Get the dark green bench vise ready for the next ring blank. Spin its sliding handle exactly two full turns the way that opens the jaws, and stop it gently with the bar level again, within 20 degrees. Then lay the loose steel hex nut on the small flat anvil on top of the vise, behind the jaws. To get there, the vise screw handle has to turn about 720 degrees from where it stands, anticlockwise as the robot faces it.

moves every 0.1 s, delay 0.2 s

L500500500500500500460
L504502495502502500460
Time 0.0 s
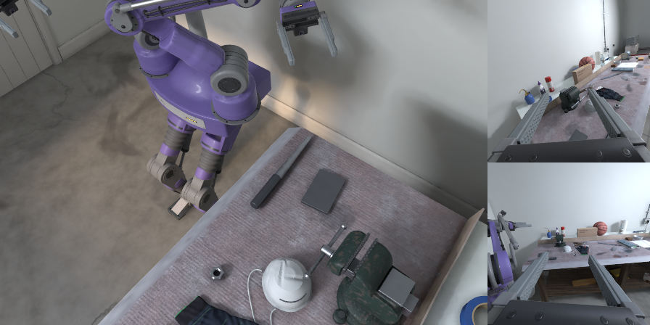C553 R379647462574511433432514428080e424632555 L536648432517513402402513485080e424662496

L510506487505504499460
L516511478508506499460
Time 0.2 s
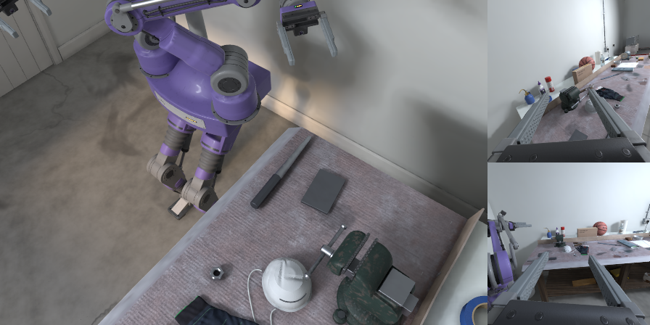C553 R379647462574511433432514428080e424632555 L537648432517513402402513485080e424662496

L519516470511507498460
L520520464513507497460
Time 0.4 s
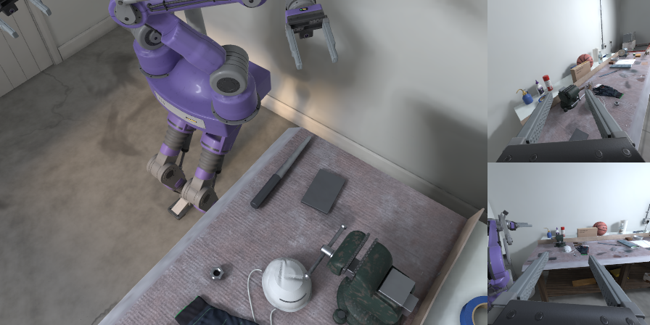C553 R379647462574511433432514428080e424632555 L539650428513517402402514490057e427658499

L519524460513507496464
L516526458513506495500
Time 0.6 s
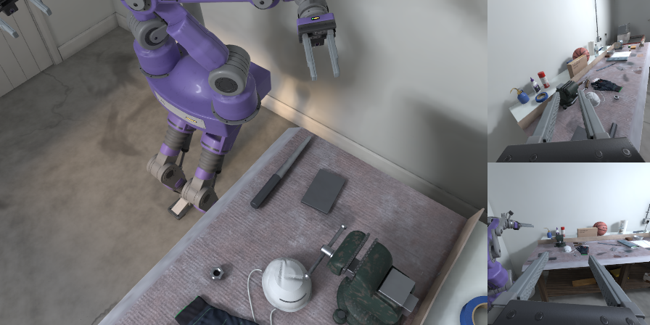C553 R379647463574511433432514428080e424632555 L544654421508526404401516497028e435650503

L513527456513505494500
L509528456512504494500
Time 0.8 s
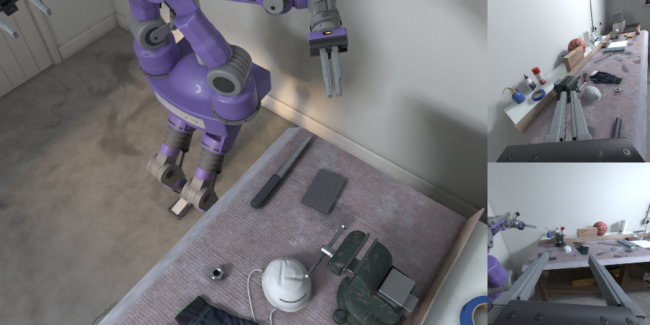C553 R379647463574511433432514428080e424632555 L548660412503535406402520504000e445644505

L505528456511502493500
L501529456511501491500
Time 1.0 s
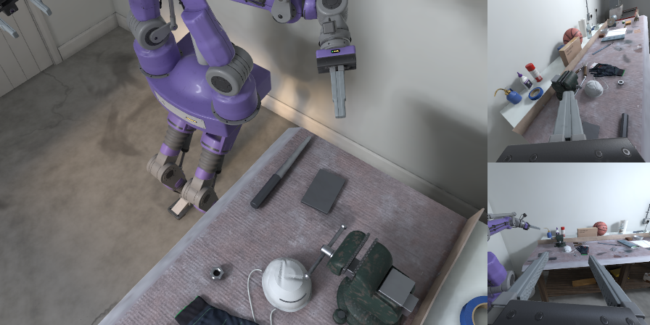C553 R379647463574511433432514428080e424632555 L550666402502543410403523510000e454639506

L499529457511500490500
L497528457510498489500
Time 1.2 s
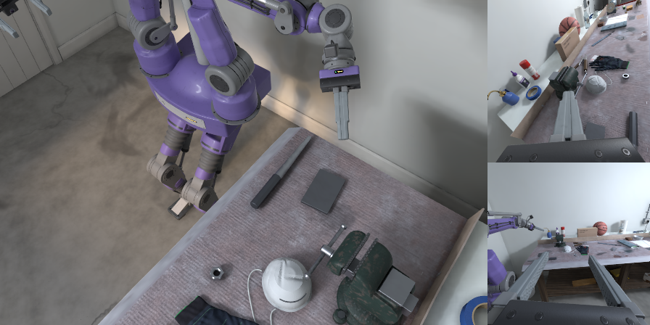C553 R379647462574511433432514428080e424632555 L551672392503550414405528513000e462636505

L494528457509497488500
L491527458507495486500
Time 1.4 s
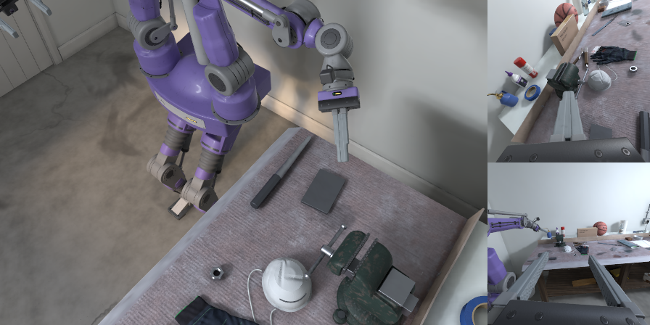C553 R379647462574511433432514428080e424632555 L550678383507557418407534516000e468634504

L489526459504494484500
L487524463501494484500
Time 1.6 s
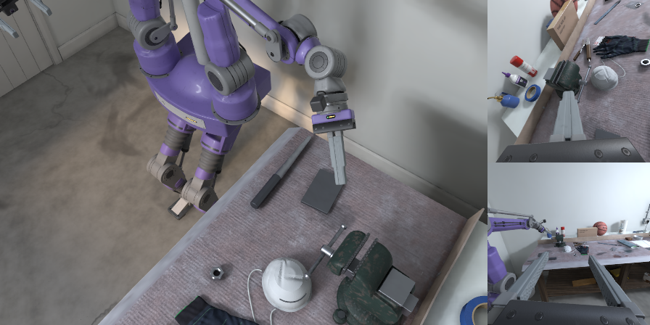C553 R379647462574511433432514428080e424632555 L549685373515561422410542516000e473633502

L487521468498494485500
L488518475496496488500
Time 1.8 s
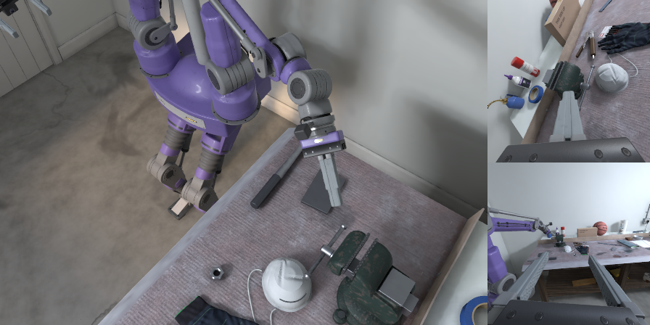C553 R379647462574511433432514428080e424632555 L546690364525560424416552513000e476633499

L490514483496497491500
L494509490497498495500
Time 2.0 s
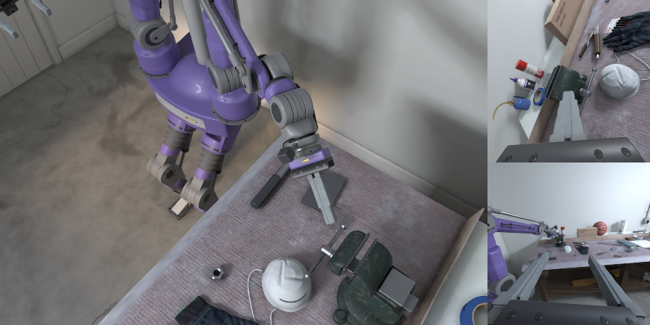C553 R379647462574511433432514428080e424632555 L543695358535555424421561508000e479633496

hold
L500501500
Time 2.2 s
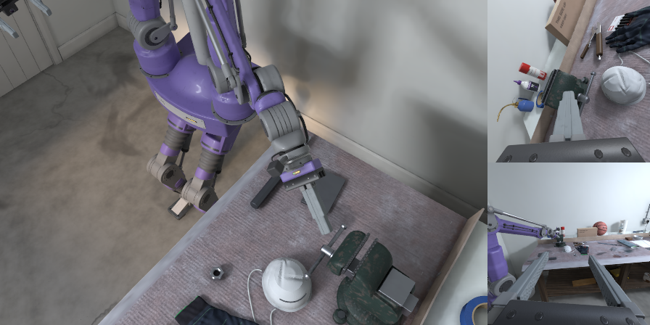C553 R379647462574511433432514428080e424632555 L541698354539551423425566505000e480633493

hold
L500500500
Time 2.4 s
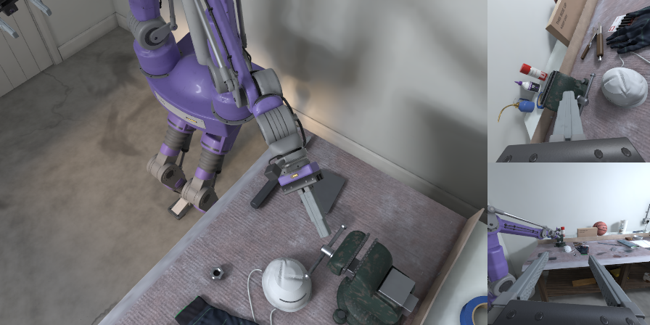C553 R379647462574511433432514428080e424632555 L541698354540550423425566504000e481633492

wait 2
L506503503
L515508508
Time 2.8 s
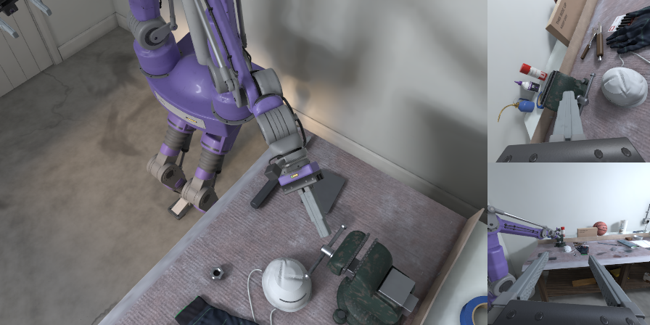C553 R379647462574511433432514428080e424632555 L541698354540550423425566505000e481633492

L520516509
L519524507
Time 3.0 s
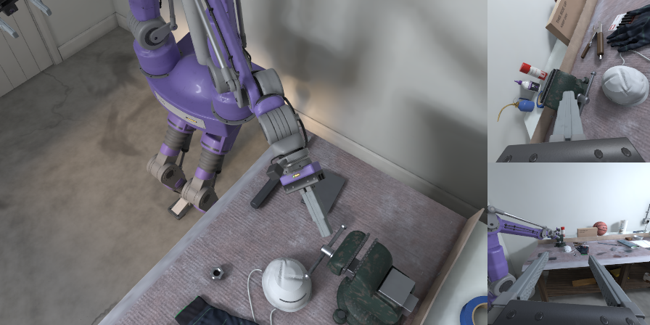C553 R379647462574511433432514428080e424632555 L543699355540550423425566505000e481633492

L516529507
L512530509
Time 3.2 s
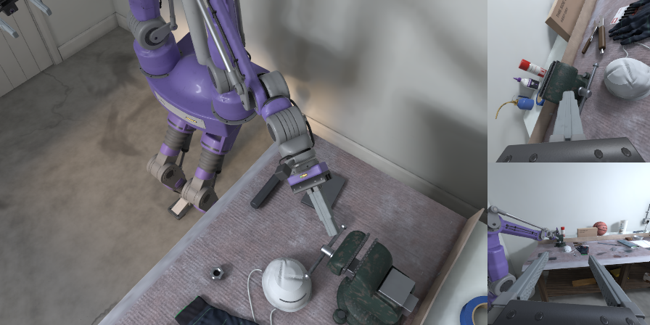C553 R379647463574511433432514428080e424632555 L548703357540550423425566504000e481633491

L506531507
L499536501
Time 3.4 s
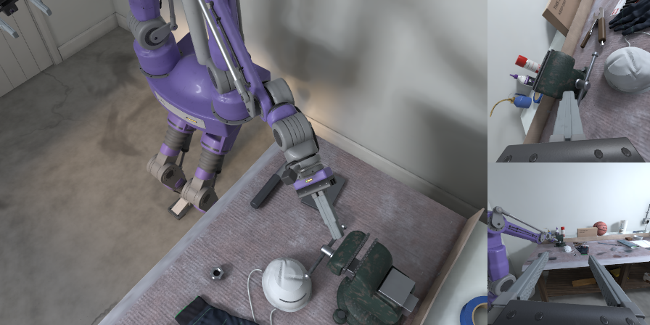C553 R379647462574511433432514428080e424632555 L551710358540550423425566504000e483633488

L491535491
L484529482501500500500
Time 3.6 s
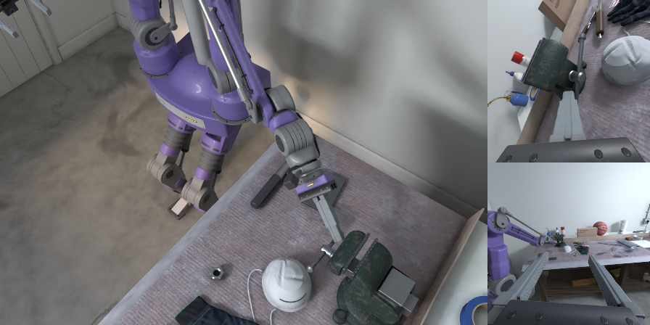C553 R379647463574511433432514428080e424632555 L552717359540550423425566504000e485634484

L478518475
L475504471
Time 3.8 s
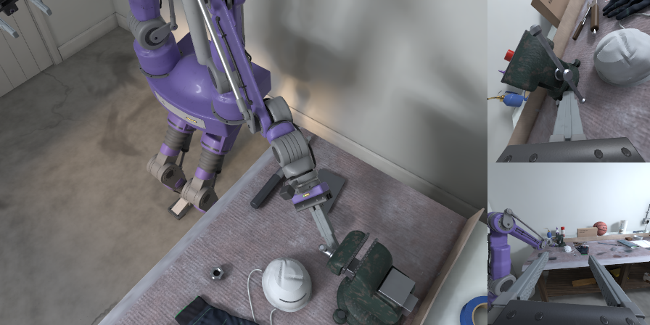C553 R379647463574511433432514428080e424632555 L550724357540550423425566504000e487635478

L476489472
L480477477
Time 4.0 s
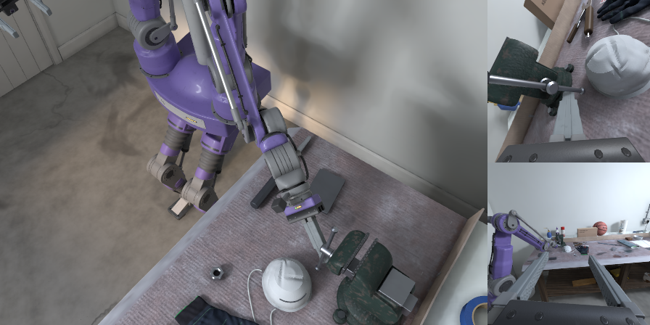C553 R379647462574511433432514428080e424632555 L545727351540550423425566504000e488637473

L488468486
L496462495
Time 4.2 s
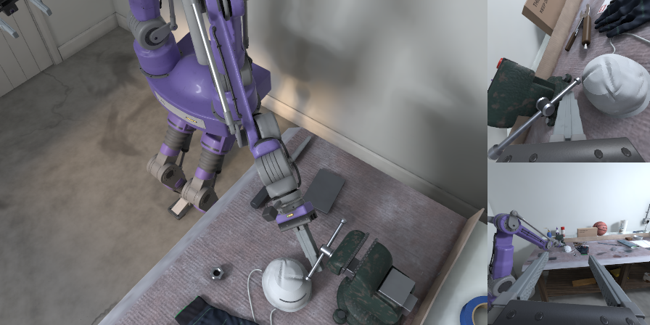C553 R379647462574511433432514428080e424632555 L540724345540550423425566504000e487638472

L506463507
L514469517
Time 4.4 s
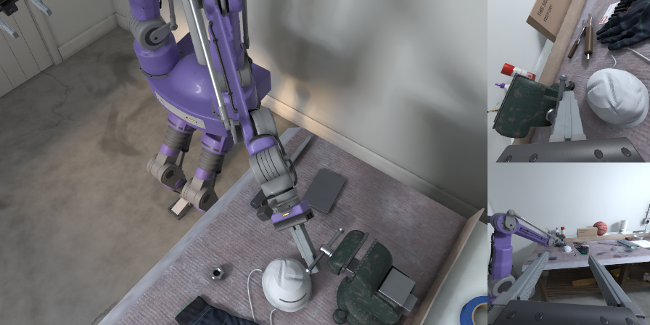C553 R379647462574511433432514428080e424632555 L537716343540551423425566505000e486637474

L520480525
L524492530
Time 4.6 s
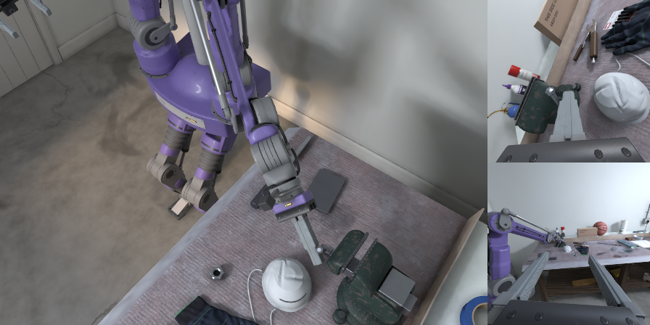C553 R379647462574511433432514428080e424632555 L539709345540551423425566505000e484635480

L524507529
L520521525
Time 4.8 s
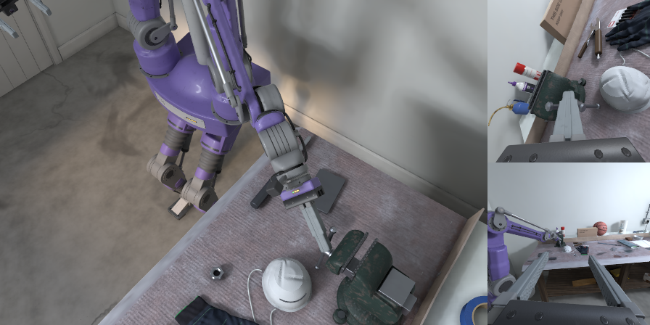C553 R379647462574511433432514428080e424632555 L544705351539550423425566505000e483634485

L514531517
L506537508
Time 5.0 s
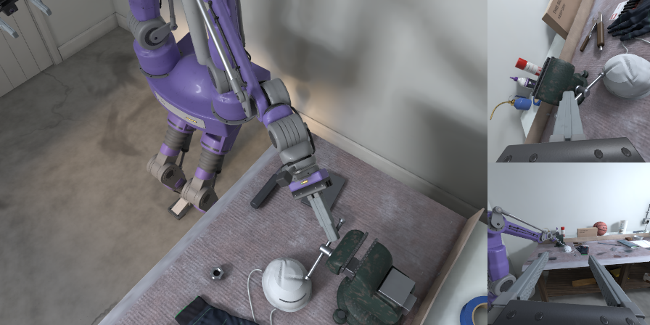C553 R379647463574511433432514428080e424632555 L548708357539550423425566505000e483633488

L496537496
L486533485
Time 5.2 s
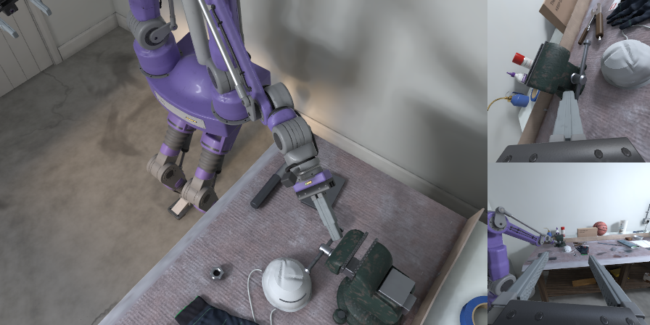C553 R379647463574511433432514428080e424632555 L551715360540550423425566504000e484634486

L480523477
L476510472
